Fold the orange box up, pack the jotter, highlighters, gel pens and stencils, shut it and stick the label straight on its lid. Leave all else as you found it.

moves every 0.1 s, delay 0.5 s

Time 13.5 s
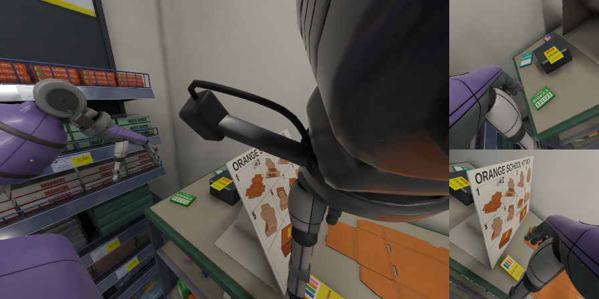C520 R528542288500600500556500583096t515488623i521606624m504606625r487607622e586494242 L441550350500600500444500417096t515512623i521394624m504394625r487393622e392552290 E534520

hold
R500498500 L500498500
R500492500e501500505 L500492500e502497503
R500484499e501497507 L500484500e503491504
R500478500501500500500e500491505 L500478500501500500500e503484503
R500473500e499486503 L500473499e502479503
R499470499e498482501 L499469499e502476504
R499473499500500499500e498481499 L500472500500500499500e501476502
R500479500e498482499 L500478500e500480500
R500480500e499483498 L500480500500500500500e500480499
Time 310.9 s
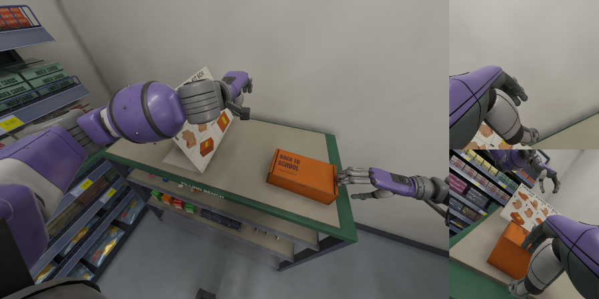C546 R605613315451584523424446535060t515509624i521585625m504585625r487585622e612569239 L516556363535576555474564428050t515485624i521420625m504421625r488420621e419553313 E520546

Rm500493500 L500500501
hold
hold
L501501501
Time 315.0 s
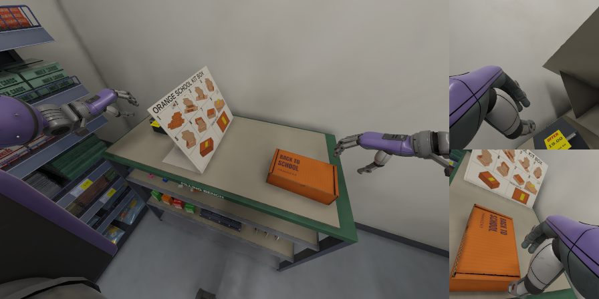C546 R601592327489599513436483575060t515509624i521585625m504584625r487585622e620554232 L413585383539571559462571441024t515472624i521434626m504434625r488433621e386534280 E520546

L500500500
hold
hold
R499500501
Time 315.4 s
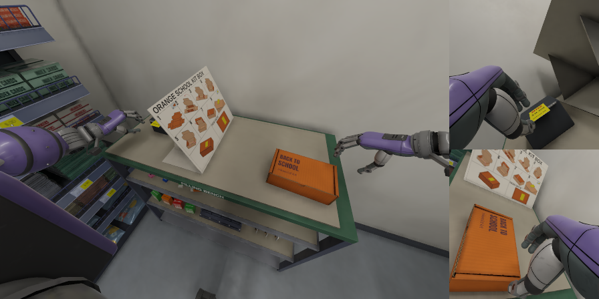C546 R601592327489599513436483575060t515509624i521585625m504584625r487585622e620554232 L412599383539571559461570441024t515472624i521434626m504434625r488433621e387546279 E520546

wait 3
Rt502501500i500501500
Rt524514500i501512499m500508501r500503500
Rt548538490i503532492m500527501r499515500
Rt553560472i505548480m500550492r498537493
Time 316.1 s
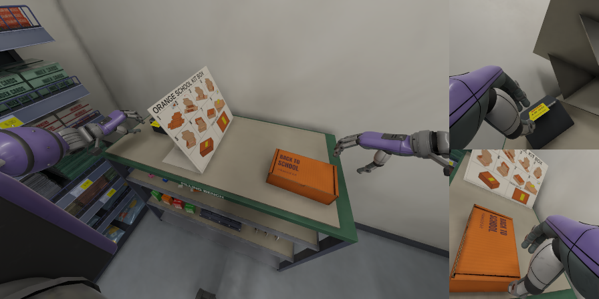C546 R601592328489599513436483575060t515509624i521585625m504584625r487585622e620554233 L412599383539571559461570440024t515472624i521434626m504434625r488433621e387546279 E520546

Rt529572456i505544475m500554482r497545486
Rt493564457m500541477r496542478
Rt487537473i501511490
Rt493513489i500503497r499510491
Rt499497503i494484514m500486510r500498501
Rt494482512i490453528m500441522r502466519
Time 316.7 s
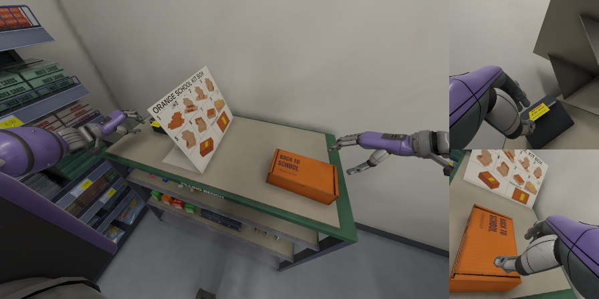C546 R601592328489599513436483575057t561541617i524615618m504611626r486601621e620554233 L412599383539571559461570440024t515472624i521434626m504434625r488433621e387545279 E520546

Rt482468514i491422526m501403497r505418509
Rt470458505i496424512m502412461r507406469
Rt468461494m502450453r506434448
Rt478474493i501480497r503477456
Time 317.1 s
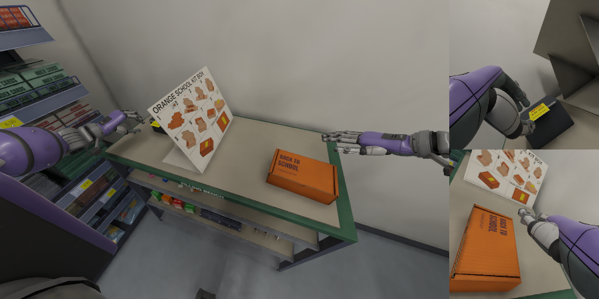C546 R601592328489599513436483575031t562600575i526642599m504651604r482642600e620554233 L412599383539571559461570440024t515472624i521434626m504434625r488433621e387545279 E520546

Rt489487496i500497499
Ri500497499m500499495r500500495
Rt498498499i500496499 L502505504503500498500
L507519513509500494500
